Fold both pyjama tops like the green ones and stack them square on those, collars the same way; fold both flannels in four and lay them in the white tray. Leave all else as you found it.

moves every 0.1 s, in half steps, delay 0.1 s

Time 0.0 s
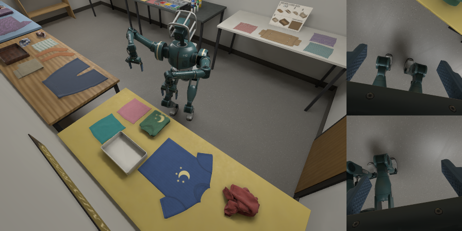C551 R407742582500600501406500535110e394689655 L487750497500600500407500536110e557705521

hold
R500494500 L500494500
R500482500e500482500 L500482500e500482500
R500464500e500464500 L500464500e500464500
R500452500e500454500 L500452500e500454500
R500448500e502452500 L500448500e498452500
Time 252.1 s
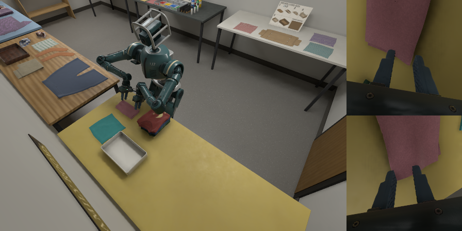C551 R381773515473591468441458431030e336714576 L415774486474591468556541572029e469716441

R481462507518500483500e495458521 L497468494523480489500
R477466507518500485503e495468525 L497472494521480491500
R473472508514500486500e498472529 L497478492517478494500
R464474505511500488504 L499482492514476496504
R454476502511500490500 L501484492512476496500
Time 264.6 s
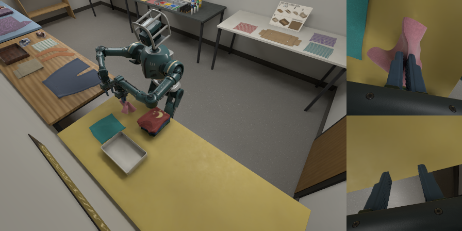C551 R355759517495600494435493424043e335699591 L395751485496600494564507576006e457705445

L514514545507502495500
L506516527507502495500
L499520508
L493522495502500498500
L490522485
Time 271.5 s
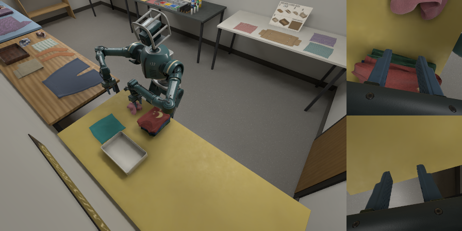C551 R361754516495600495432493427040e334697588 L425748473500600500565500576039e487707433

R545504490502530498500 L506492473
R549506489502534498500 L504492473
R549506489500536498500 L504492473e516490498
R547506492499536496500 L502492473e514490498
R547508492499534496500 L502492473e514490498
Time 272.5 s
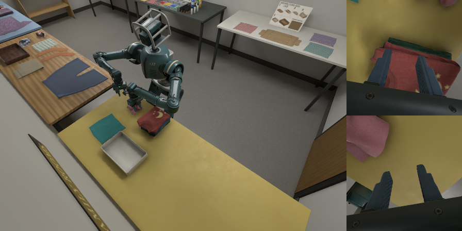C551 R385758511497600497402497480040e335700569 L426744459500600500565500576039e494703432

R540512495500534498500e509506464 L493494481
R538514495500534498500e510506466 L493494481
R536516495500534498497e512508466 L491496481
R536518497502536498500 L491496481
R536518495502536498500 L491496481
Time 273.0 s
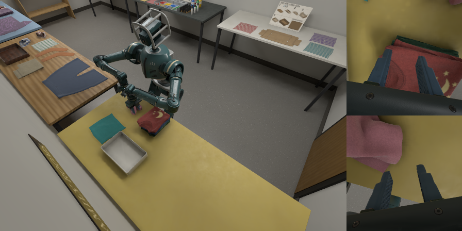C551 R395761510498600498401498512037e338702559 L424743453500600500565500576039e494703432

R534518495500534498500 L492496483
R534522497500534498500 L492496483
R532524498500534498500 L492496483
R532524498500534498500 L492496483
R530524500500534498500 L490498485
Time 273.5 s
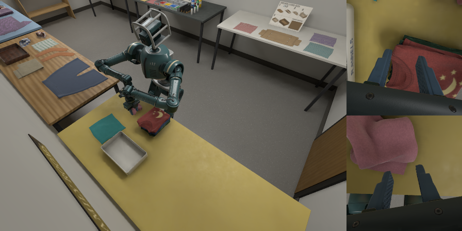C551 R404767509499600499410500544037e342708551 L422742449500600500565500576039e493702432

R528526500502534498500 L488498485
R522522499502528498500 L490498489
R516514498500520500500 L493498493
R508506499
hold
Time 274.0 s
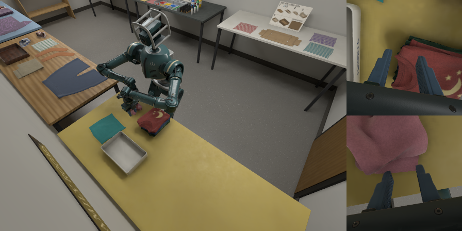C551 R410772509500600500424500565037e345714546 L419741446500600500565500576039e491702432

hold
hold
R500506500500502500500
R500514500500504500500
R500522502500504498500
R502526502500506498497
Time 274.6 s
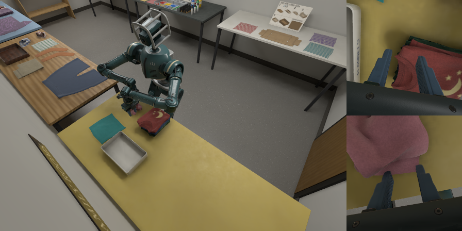C551 R411774509500600500425500566037e345715546 L419741446500600500565500576039e491702432

R502528500500506500500
R502526500500506500500
R500522500
R500516500500504500500
R500508500
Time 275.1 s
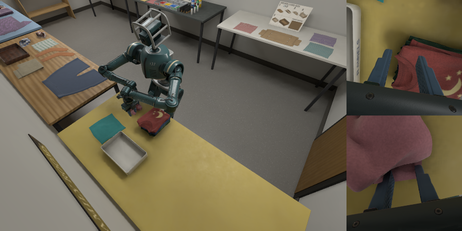C551 R411781509501600500428501570034e346719547 L419741446500600500565500576039e491702432

hold
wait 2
R500502500
R500504500
R500506500
R500506500500500500495
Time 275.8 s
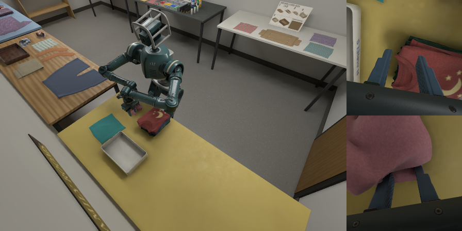C551 R411782509501600500429501570034e346720547 L419741446500600500565500576039e491702432

hold
hold
hold
R498504500500500500495
R498506500
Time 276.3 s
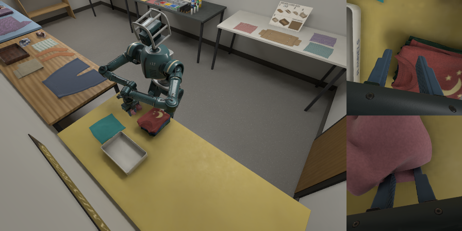C551 R411782509501600499429501570025e346720547 L419741446500600500565500576039e491702432

hold
hold
R498504500502500502494
hold
R500506500500500500494
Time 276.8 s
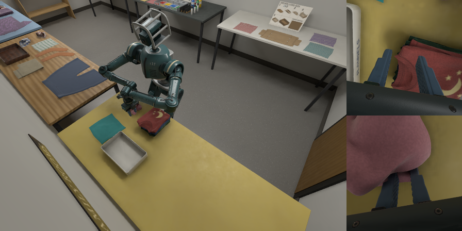C551 R411782509500600500429500570020e346720547 L419741446500600500565500576039e491702432

hold
R500504502500500500492
R500506502500500500492
R498506500500500500495
R498504500500500500495
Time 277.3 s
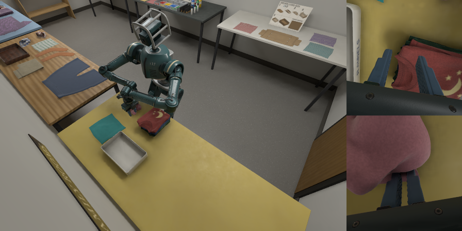C551 R411782509501600499429501570007e346720547 L419741446500600500565500576039e491702432

R500506500
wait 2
R500504500502500500490
hold
R500506500
hold
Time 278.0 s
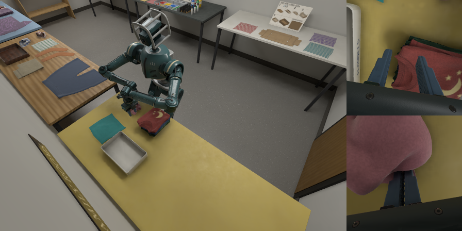C551 R411782509501600500429500570004e346720547 L419741446500600500565500576039e491702432

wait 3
R500504500
hold
hold
R498488500
R496476499
R494458497
R490444497
R487438496
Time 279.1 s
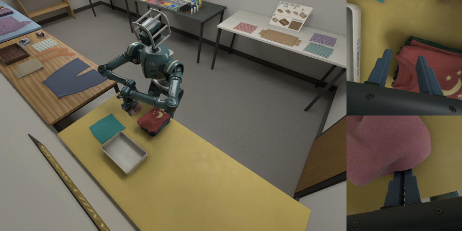C551 R410775508501600500429501570004e346717547 L419741446500600500565500576039e491702432

R487438494500496500500
R485440494498492502500
R481440494498490502500
R479440493498488502500
R477440493498486502500e493454507
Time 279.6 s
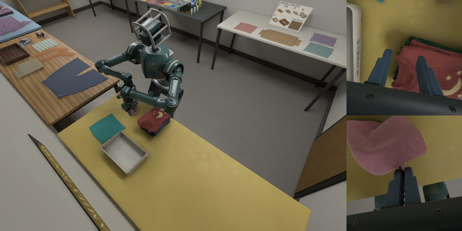C551 R405759507500600499425501566004e343708548 L419741446500600500565500576039e491702432

R477442493499486504500e493456507
R475440491497488505500
R473442492496488503500
R472444490498488502500
R472446490498486502500
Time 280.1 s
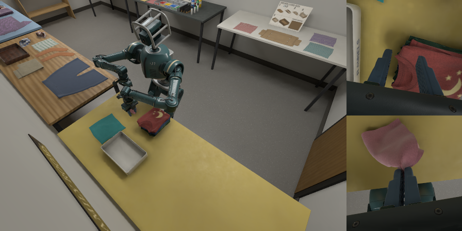C551 R398743505497600496418500557004e341698552 L419741446500600500565500576039e491701432

R475446491499486504500
R473448492497482505500e498462514
R472450490497478506500e498448518
R472450490497476506500e500456516
R472450488497474506500e502466512
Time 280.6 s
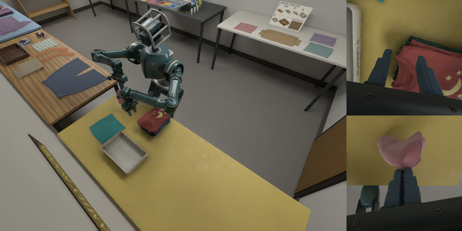C551 R391728502493600493409497542004e340688555 L419741446500600500565500576039e491702432

R470454488497474508500e500470514
R470454488497474508500e502460518
R472454488497474506500e502468516
R470454486497476506500e502478512
R468458486497476508500e504474514
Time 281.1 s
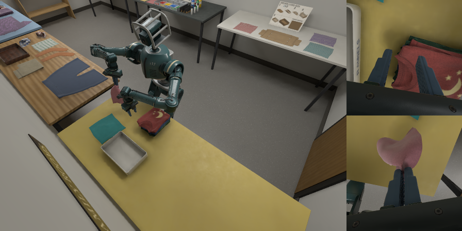C551 R383716498490599488402492519004e340678560 L419741446500600500565500576039e491701432

R470460486497476508500e504468518
R476466489497480506500e504476514
R483476492499486504500
R489488495500492502500
hold
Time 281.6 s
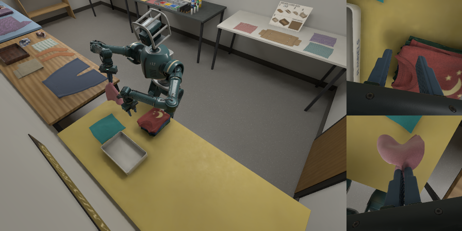C551 R376707495487598484401487502004e341673563 L419741446500600500565500576039e491702432

hold
hold
hold
hold
hold
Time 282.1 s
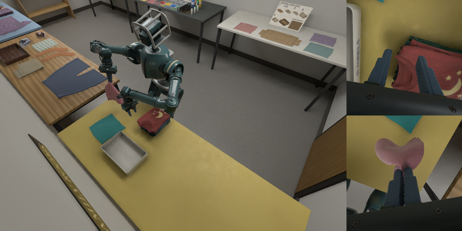C551 R376707495487598484401487502004e341673563 L419741446500600500565500576039e491702432

hold
hold
hold
hold
hold
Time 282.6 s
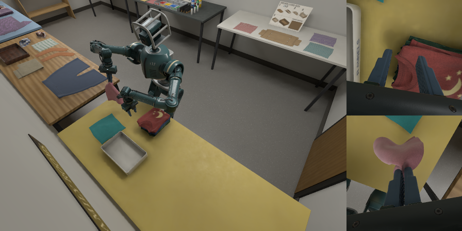C551 R376707495487598484401487502004e341673563 L419741446500600500565500576039e491702432

hold
hold
hold
hold
hold
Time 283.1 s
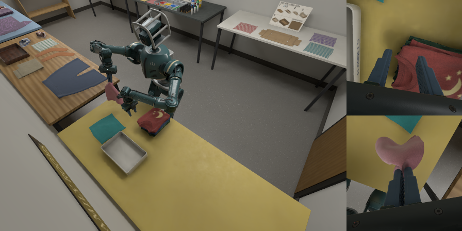C551 R376707495487598484401487502004e341673563 L419741446500600500565500576039e491702432

hold
hold
hold
hold
hold
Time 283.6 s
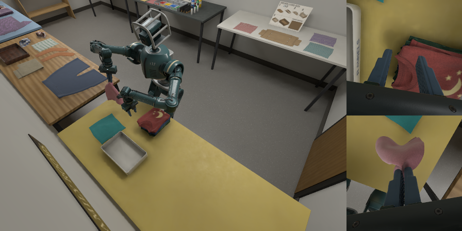C551 R376707495487598484401487502004e341673563 L419741446500600500565500576039e491702432

hold
hold
hold
hold
R500500500500492500500 L496498503502500502500
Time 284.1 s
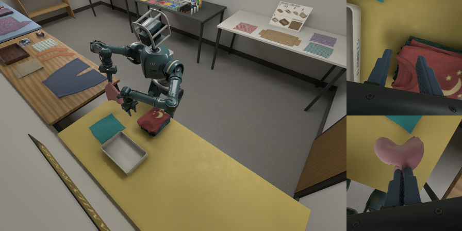C551 R376707495487598484401487502004e341673563 L419741446500600500565500576039e491702432

R498498502500486500500 L495496509505500505500
R496496503500478500500 L492494513507500509500
R496496503500472500500 L490492517510500513500
R494496503498468500500 L489492520512500515500
R494496503498468500500 L489492520512500513500
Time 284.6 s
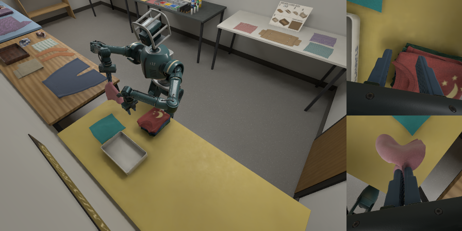C551 R375706496490598482402487484004e340674564 L417740449492599506565500576039e493703432

R494496503500468500500 L489492520512500513500
R494496503500468500500 L489494520512500515500
R497496505500470500500 L487494520512500515500
R497496505500470500500 L487492520512500513500
R494496503500468500500 L487492520510500513500
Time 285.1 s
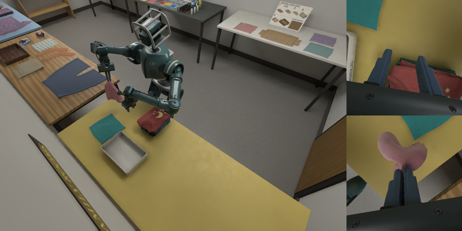C551 R374705497495598479411487456004e339677567 L414738454480596517565500576039e496705432

R494496503500468500500e497502510 L487494520510500513497
R496496503500468500500 L487494520512500513500
R496494503500468500500 L485494520512500515500
R494496503500470500500 L485494520512500515500
R495496505500470500500 L485494522512500513500
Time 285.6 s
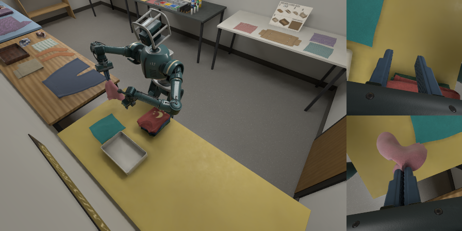C551 R373704498502598479428487432004e338679569 L410736460468591527565500576036e498708433

R495496505500468500500 L485494522512500513500
R494496503500468500500 L485494522510500513500
R494496503500470500500 L485494520510500513500
R496498503500470500500 L485494520512500513500
R496498503500468500500 L485494522512500513500
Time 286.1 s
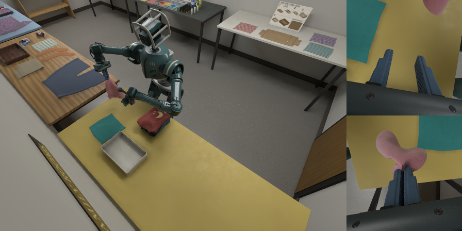C551 R371703499508598481450487414004e337681570 L406734466458583536565500576036e499712433

R494496503500468502500 L483494523510500513500
R495494505500468502500 L483494523510500513500
R497496505500468500500 L483494523510500513500
R496496503500468500500e500498502 L483496523510500513500e502508502
R494496503500470500500e501490506 L481496523512500513500e500510502
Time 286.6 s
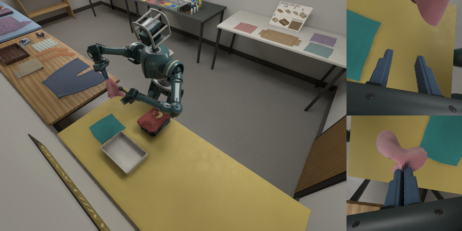C551 R370702499513598484478487403004e337683569 L401733472449574543565500576036e499716434

R494496503500470500500e501486508 L481494521512500513500
R496496503500468500500 L481494523510500513500
R496496503498468500500 L481496523510500513500
R496498503500468500500e502492502 L481496523512500513500
R494496503500470500500e503482508 L479496523512500513500
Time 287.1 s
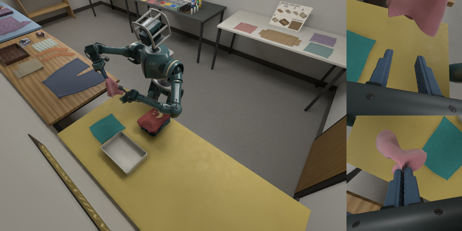C551 R369701500517598488507487401004e337681570 L396732478441563550565500576036e498720435

R494496503500470500500 L481496523510500513500
R496496503500476500500 L485496520508500511500
R496498503500482500500e502492502 L488498514505500507500
hold
hold
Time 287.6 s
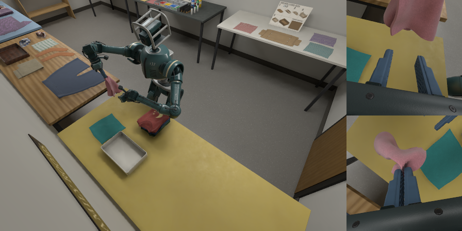C551 R368700501519598492529487405004e338678570 L392731483435553555565500576036e497725437

L500500500
R500500500500498500500
hold
hold
hold
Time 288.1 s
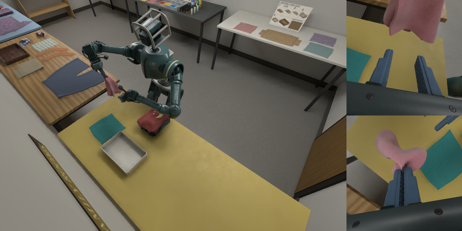C551 R367700501520598492529487405004e338678571 L392731483435553555565500576036e497725437

hold
hold
hold
hold
hold
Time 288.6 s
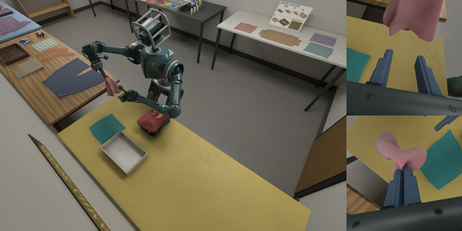C551 R368700501520598492529487405004e338678571 L392731483435553555565500576036e497725437

hold
hold
hold
hold
hold
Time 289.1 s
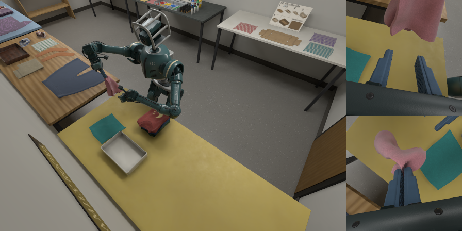C551 R368700501520598492529487405004e338678571 L392731483435553555565500576036e497725437

hold
hold
hold
hold
hold
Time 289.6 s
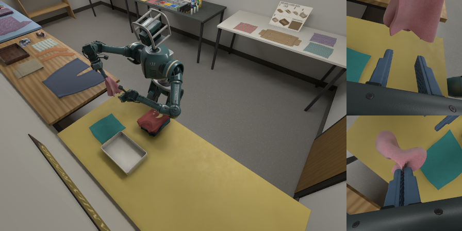C551 R368700501520598492529487405004e338678571 L392731483435553555565500576036e497725437

hold
hold
hold
hold
hold
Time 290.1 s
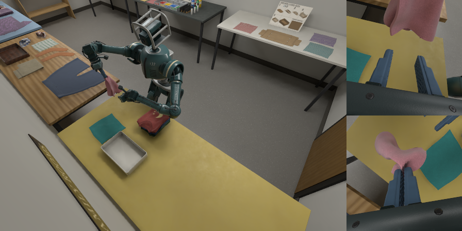C551 R368700501520598492529487405004e338678571 L392731483435553555565500576036e497725437

hold
hold
hold
hold
hold
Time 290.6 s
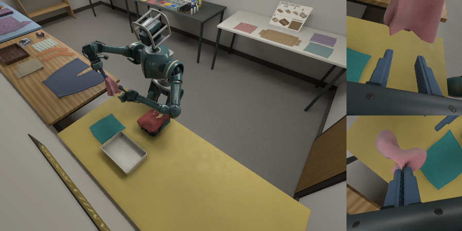C551 R368700501520598492529487405004e338678571 L392731483435553555565500576036e497725437

hold
hold
hold
hold
hold
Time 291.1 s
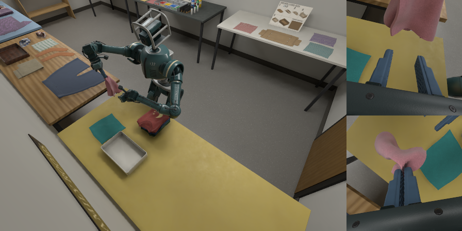C551 R368700501520598492529487405004e338678571 L392731483435553555565500576036e497725437

hold
hold
hold
hold
hold
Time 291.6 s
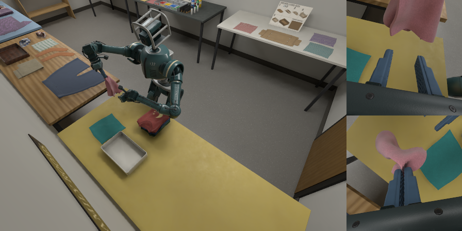C551 R368700501520598492529487405004e338678571 L392731483435553555565500576036e497725437

hold
hold
hold
hold
hold
hold
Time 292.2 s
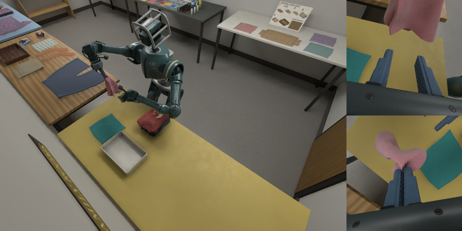C551 R368700501520598492529487405004e338678571 L392731483435553555565500576036e497725437

hold
hold
hold
hold
hold
L492500499500504500500
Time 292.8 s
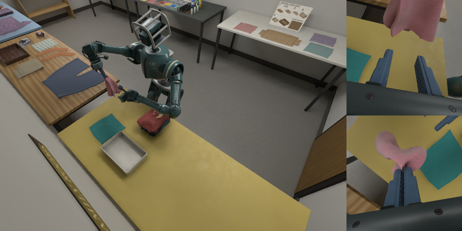C551 R368700501520598492529487405004e338678571 L392731483435553555565500576036e497725437

L484498498502510500500
L476496499502514500500
L472496500500518500500
L470498500500520500500
L470498502500520500500
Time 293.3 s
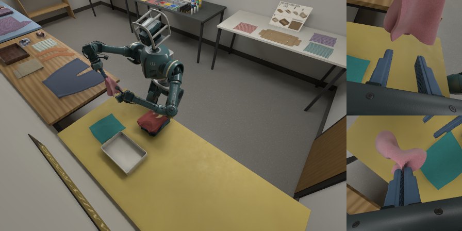C551 R368700501519598492529487405004e338678571 L387730483441553561572500569036e489725438

L472498504500520502500
L475498505500520502500
L477500507500520500500
L479500507500518500500
L479502507500516500500
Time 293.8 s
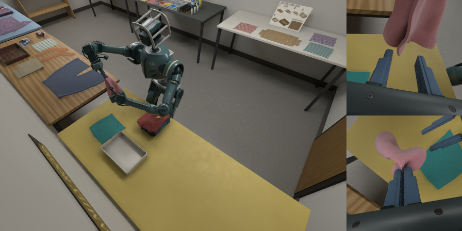C551 R368700501519598492529487405004e338678571 L380730484454552572584500554036e476725441

L481502509500512500500
L484506512
L486510516
L489516520
L491518523
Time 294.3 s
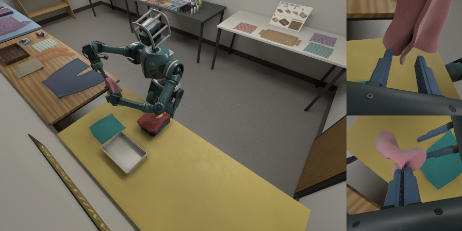C551 R368700501519598492529487405004e338678571 L375731487461552576589500546036e468724444

L495516521
L498510514
L499504506
hold
L500500500
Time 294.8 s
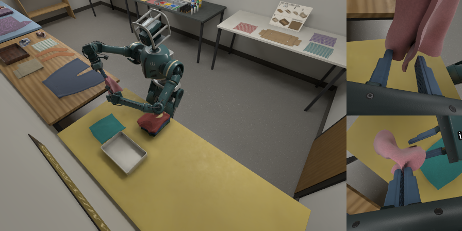C551 R368700501520598492529487405004e338678571 L374734491461553575589500546036e467726445

hold
hold
hold
hold
hold
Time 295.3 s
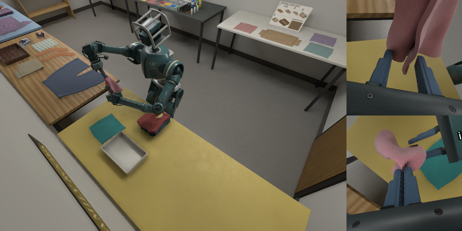C551 R368700501520598492529487405004e338678571 L374734491460552575589500546036e467727445

hold
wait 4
L500500500500500500493
hold
hold
hold
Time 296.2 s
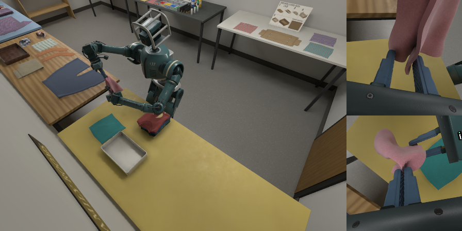C551 R368700501520598492529487405004e338678571 L374734491460552575589500546029e467727445

L500500500500500500495
hold
hold
hold
L500500500500500500495
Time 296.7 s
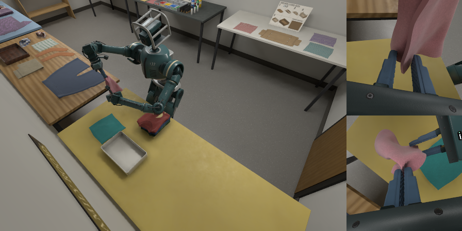C551 R368700501520598492529487405004e338678571 L374735491460552575589500547024e467727445

hold
hold
hold
L500500500500500500495
hold
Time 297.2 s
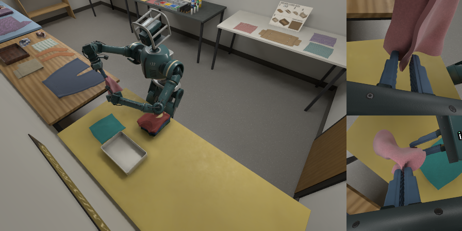C551 R368700501520598492529487405004e338678571 L374735491460552575589500547019e467727445

hold
hold
L500500500500500500493
L500500500500500500493
hold
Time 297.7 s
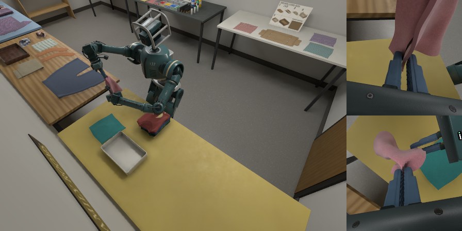C551 R368700501520598492529487405004e338678571 L374735491460553575589500547006e467727445

hold
hold
L500500500500500500490
hold
hold
